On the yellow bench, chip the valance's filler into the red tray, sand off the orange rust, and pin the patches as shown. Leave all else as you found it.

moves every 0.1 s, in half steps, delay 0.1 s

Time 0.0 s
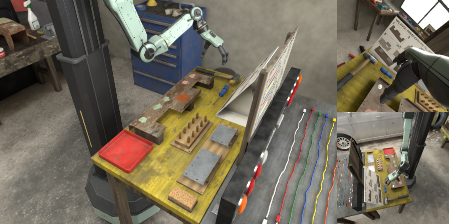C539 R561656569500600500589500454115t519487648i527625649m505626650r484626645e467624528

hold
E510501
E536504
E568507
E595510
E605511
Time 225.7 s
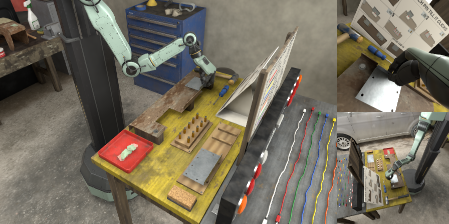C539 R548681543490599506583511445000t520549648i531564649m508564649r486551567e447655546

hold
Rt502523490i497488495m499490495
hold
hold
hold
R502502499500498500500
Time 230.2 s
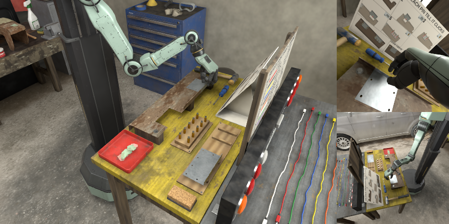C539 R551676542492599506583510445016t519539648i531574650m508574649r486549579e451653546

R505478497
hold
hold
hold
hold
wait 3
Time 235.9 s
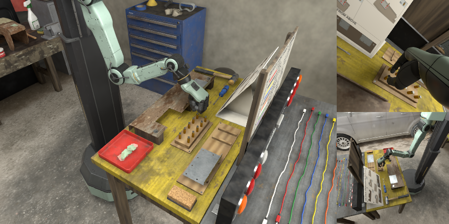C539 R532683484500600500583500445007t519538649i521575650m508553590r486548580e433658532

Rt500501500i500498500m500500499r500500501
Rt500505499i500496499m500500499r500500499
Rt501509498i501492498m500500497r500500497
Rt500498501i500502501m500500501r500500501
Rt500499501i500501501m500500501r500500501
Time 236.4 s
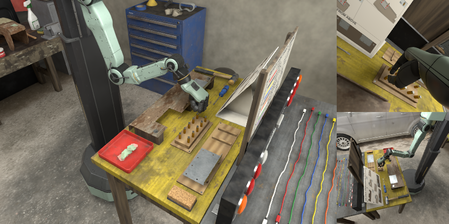C539 R532683484500600500583500445000t520547647i522566648m508552587r486549577e433658532

Rt499493502i499506502m500500502r500500502
Rm500500501
hold
R500500500499500498500t500498500i500502500
R498502501497500495500t500498500
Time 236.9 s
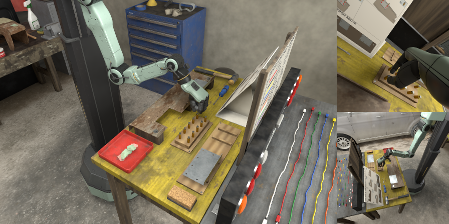C539 R532683484500600500583500445003t519540649i521572650m508552590r486548579e433658532

R497506502495500491500
R497512502494500490500t500498500i499502500
R498516504495502491500t500499500
R499520503497502495500
R500522500
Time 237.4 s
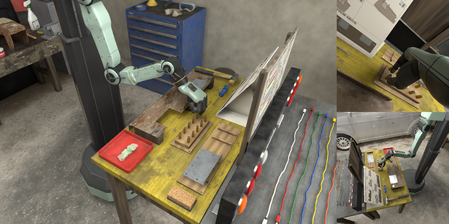C539 R532686485507600496583492444006t519538649i521575650m508552590r486548579e428660535

R500514500
hold
hold
Rt500502500i500499500
Rt500505500i500496500
Rt500505500
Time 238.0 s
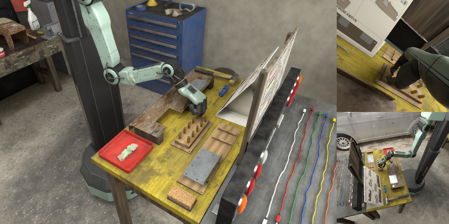C539 R532688485507600495583491444005t519539649i521574650m508552590r486548579e426660536

Rt500505500i500495500
Rt500505500i501495500
Rt500504500i501495500
Rt500503499i500496499
Rt501510496i502489496m500500497r500500498
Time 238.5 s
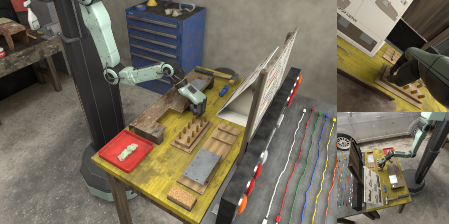C539 R532688485507600495583491444000t519544649i522569651m508552590r486548579e426660536

Rt502518493i503483493m500499496r500500496
Rt502520492i503482492
Rt502520493i503482493m500500496r500500496
Rt503520493m500500496r500500497
Rm500500496r500500497
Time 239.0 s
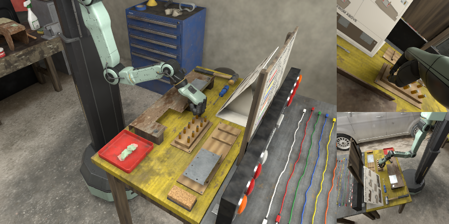C539 R532688485507600495583491444000t519545648i522568650m508552584r486549574e426660536

Ri503481493m500500496r500501497
hold
R500498500t504519493m500500496r500501497
R500484500
R500464500m500501497r500501497
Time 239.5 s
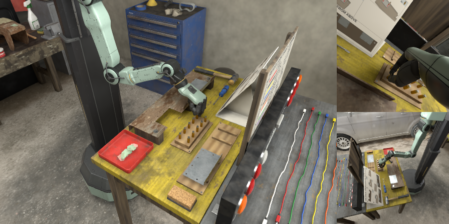C539 R532688485507600495583491444000t519546648i522568650m508552579r486550570e426660536

R500444500
R501428502
R503416512m500501499r500501499
R505418529
R513446559
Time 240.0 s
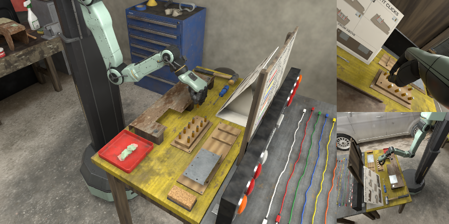C539 R532669487508600495583491444000t519546648i522567650m508554576r486551567e432659534

R521478585
R525494599
R523498600
R522500598500498500500
R522500598
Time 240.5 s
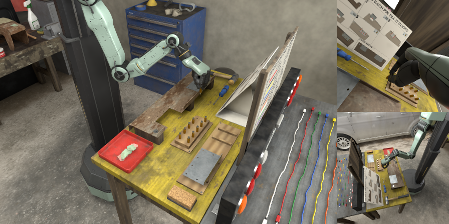C539 R538664511508600495583491444000t519546648i522567650m508554576r486551567e436658538

R522500598
R525500599
R523502600
R522500598
R523500595
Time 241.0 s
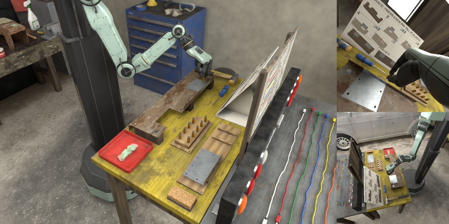C539 R545665539508600494583491445000t519546648i522567650m508554576r486551567e440657546

R521506592
R516526567t505519493
R508544537
R504546514
R501534502
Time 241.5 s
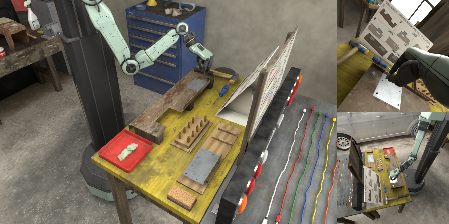C539 R549671557507600494583491445000t520545648i522567650m508554576r486551567e444656552

R499518498
hold
hold
hold
R500500500501500497500
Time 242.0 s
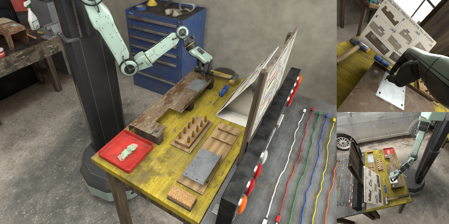C539 R549675557508600495583491445000t520545648i522567650m508554576r486551567e442656551

R498502501
R498504501
R500506500
R500510500
R499512498
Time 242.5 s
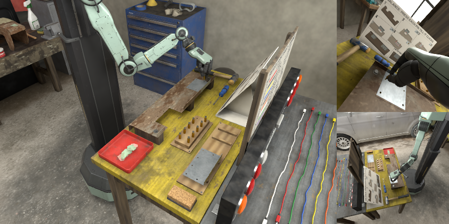C539 R549676557509600495583490445000t520545648i522567650m508554576r486551567e441657551

R499508498
hold
R500502500
hold
R500504500
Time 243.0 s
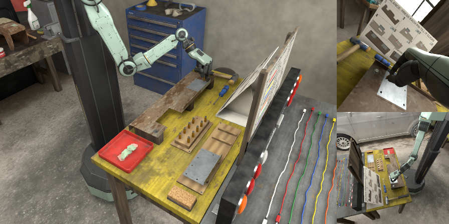C539 R549677557509600495583490445000t520545648i522567650m508554576r486551567e440657551

R500510500
R500516500
R500520500
R500520500
R499522498
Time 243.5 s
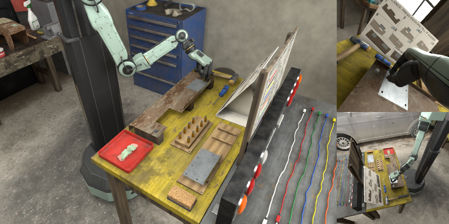C539 R549679557509599495583490445000t520546648i522567650m508554576r486551567e440657551

R499522498
R500518500
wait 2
R499512498t503510497i502490497
R499508498t500499500i500499500
R499504498i500501500
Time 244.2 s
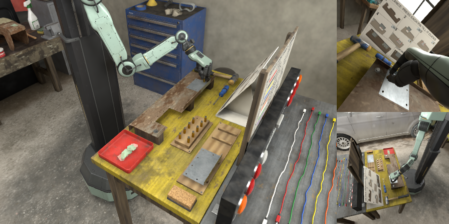C539 R549680557509599495583490445000t520545648i522568650m508554576r486551567e439657551

R500502500t500499500
R500500500i500501500
R499496498t500499500
R499482498t500495500i499505500m500500501r500500501
R500466496t500493500i499506499m500501504r500498506
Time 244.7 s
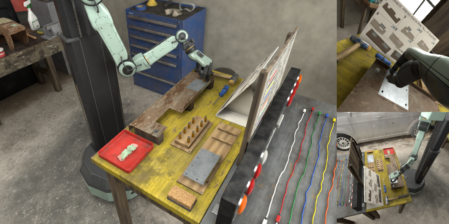C539 R549679557509600495583490445000t519543648i522571651m508554576r486551567e439657551

R497460474m500500506r500497508
R494466446t500497500m500498509r500497508
R494480421i499500500m500498507r500499506
R493494403i500499500m500501504r500500504
R491500397m500500503r500501503
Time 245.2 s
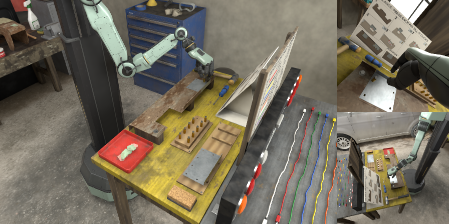C539 R548671543509600495583490445008t519537648i521576650m508552586r486548577e440657548

R491500399m499500504r500500502
R491498399t500502500i500499500m499499502r500500501
R491498399t501506499i501495499m500500499r500500498
R491500399498502501500t500501500i500501500m500500501r501500500
R491502399t500498501i500501501m500500501r500500501
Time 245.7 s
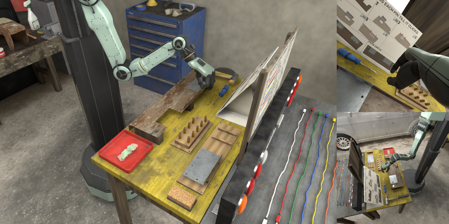C539 R545671515508600496583491445003t520540648i522573649m508552588r486548579e437658540

R491500399
R491498399t500499500
R491500399498500501500
R491508404
R494534430
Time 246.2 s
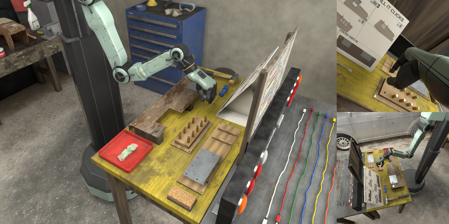C539 R542672487507600495583491445006t520538648i521575651m508552589r486548580e440657532

R496560461
R498564485
R498552497
R499540503
R499528503
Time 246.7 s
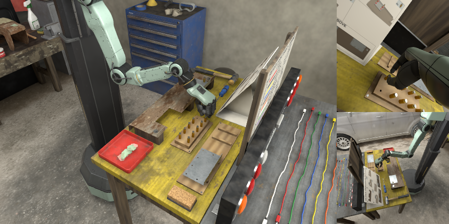C539 R541686478507600495583492445006t520538648i521575651m508552589r486548580e437657530

R500514500
R500506500
hold
hold
Rt500501500i500497499
Rt500504500i500493499
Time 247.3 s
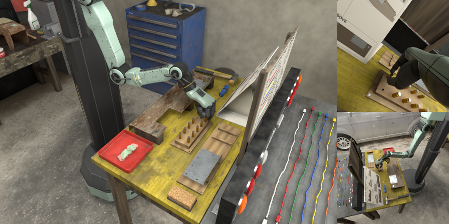C539 R541689478507600495583491445006t520538648i521575651m508552589r486548580e436658531

Ri500494500
Rt500504500
Rt500503500i501496500
Rt500503500i500500499
Rt499500500i501498499
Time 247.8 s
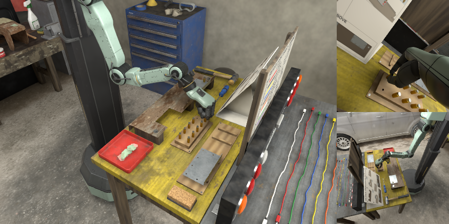C539 R541688478507600495583491445000t520542649i522569651m508552589r486548580e436658531

Rt500507498i501491497m500500498r500500498
Rt502514495i503483495m500500496r500500496
Rt502520493i503480493
Rm500500496r500500496
Ri503481492m500500496r500500497
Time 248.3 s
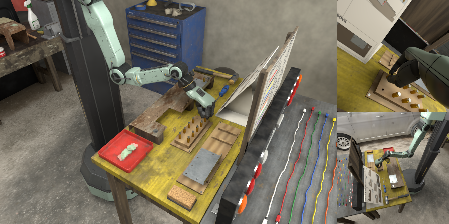C539 R542688478507600495583491445000t519544648i522566650m508552586r486548576e436658531

Rt503519493r500500497
Rm500500496r500501497
Rm500500496r500501497
R498498501
R498484501m500500497r500501497
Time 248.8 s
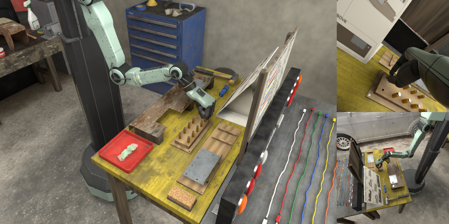C539 R541688478507600495583491445000t519544648i522566650m508553580r486549571e436658531

R500466500
R500448500i503482493m500501497r500501497
R501432502
R501420509
R499416522
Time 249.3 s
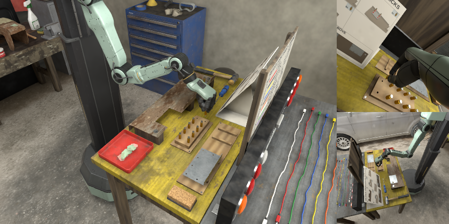C539 R541675479508600495583491445000t519544648i522566650m508554576r486551568e438657530

R495440551
R491474581
R488492595
R490498598
R490502598
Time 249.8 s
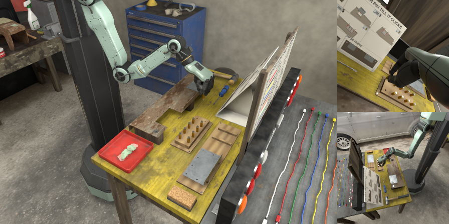C539 R539664498508600494583490445000t519544648i522566650m508554576r486551568e439657534

R489502597
R489502597
R491500597
R490504596
R491508588
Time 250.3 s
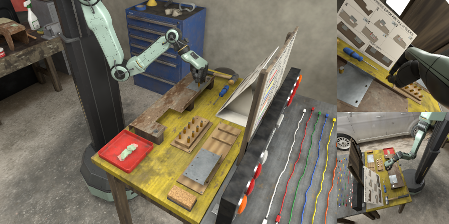C539 R537664525508600494583490445000t519544648i522566650m508554576r486551568e434659542

R492526562
R496546533
R500546512
R501532502
R500518500
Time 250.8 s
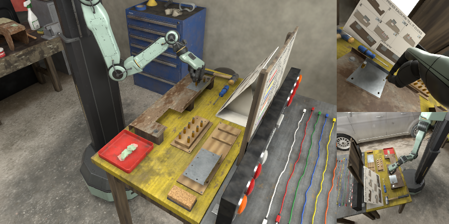C539 R535673537507600494583491445000t519544648i522566650m508554576r486551568e429660545

hold
hold
hold
R501500497505500501500
R504502495506500503500t504519493r500501500
R502502496504500502500
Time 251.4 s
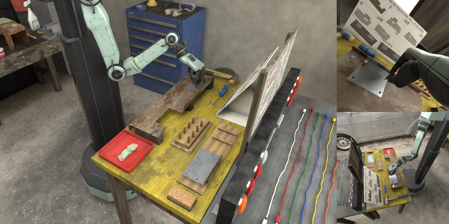C539 R535675537507600496583492445000t519544648i522566650m508554576r486551568e428660544

R502504499
R500510500
R500514500
hold
hold
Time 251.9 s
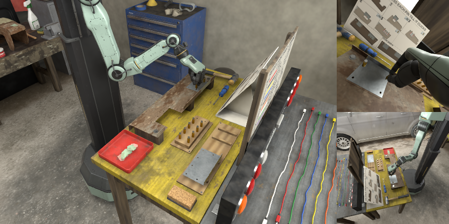C539 R536677536506600498583494445000t520544648i522566650m508554576r486552567e428660544

hold
hold
R500510500
R500516500
R497520499
R500520500
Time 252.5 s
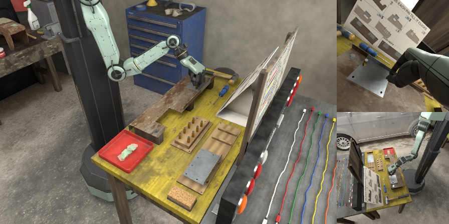C539 R536679536506600498583494445000t520544648i522566650m508554576r486552567e427660544

R500520500
R500522500
hold
hold
hold
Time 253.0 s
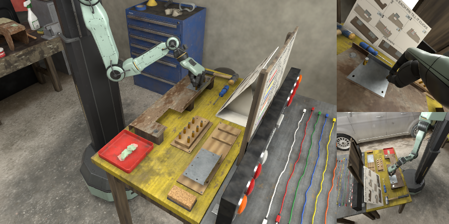C539 R536680536507600498583493444000t520544648i522566650m508554576r486552567e426660544

R500512500t502510497i502491497
R500508500t500501500i500499500
R500504500t500499500i500501500
R500502500
R500500500t500499500i500501500
R500496500t500499500
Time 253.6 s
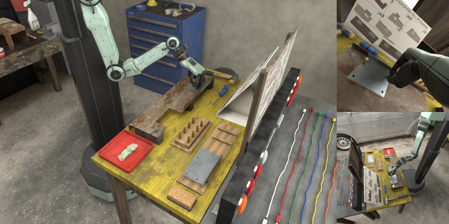C539 R536680536506600498583494444000t520543648i522568650m508554576r486552567e427660544

R500480500t500495500i499505500m500500501r500500501
R499464494t500493500i499508499m500500502r500498505
R495460468t500495500m500499508r500497508
R490468439t500499500i500503500m500499505r500497508
R488482415499500498500m500499509r500499506
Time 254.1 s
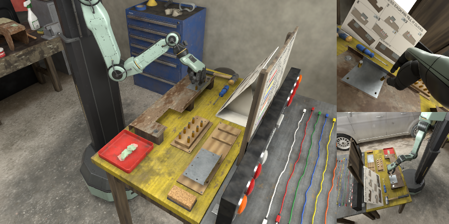C539 R535673532506600498583494445009t520536648i521576650m508553581r486549574e429660544

R483494399497500499500i500500501m500500508r500500505
R483500394497500499500t500502500i500499500r500500503
R484500396t500506499i500495498m500500501r500500499
R483500394497500499500t500500501i500499500m500500501r500500501
R483500394t500498500r500500501
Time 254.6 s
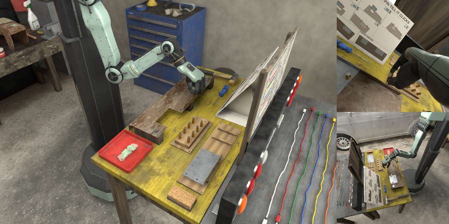C539 R531671503507600497583493445003t520540648i521573649m508552589r486548579e428660539

R484500396497502499500t500501500i500498500m500500499r500500501
R486504400496502498500t500499500i499500500m500501500
R487532422m500500501
R491558448i500502500m500500501
R495564475
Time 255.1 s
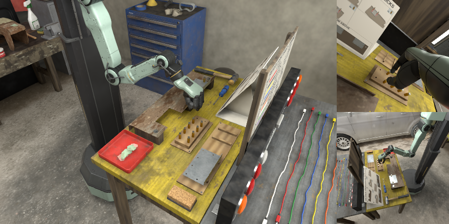C539 R527676478508600496583492445006t520538648i521575650m508553590r486548580e429659533

R500556496
R502542503
R501530502
R498518501
hold
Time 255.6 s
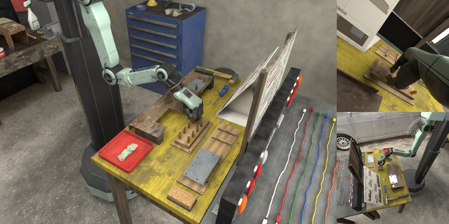C539 R526688476507600496583491445006t520538649i521575650m508553590r486548580e425660535

hold
hold
Rt500503500i500498500
Rt500505500i500496500
hold
Rt500504500i500496500
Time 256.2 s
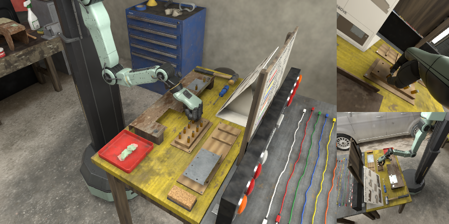C539 R526689476508600495583491445002t520541649i521572650m508552590r486548580e425660535

Rt500504500i501496500
Rt500504500
Rt500503499
Rt501510496i502490496m500500497r500500498
Rt502517493i503483493m500499496r500500496
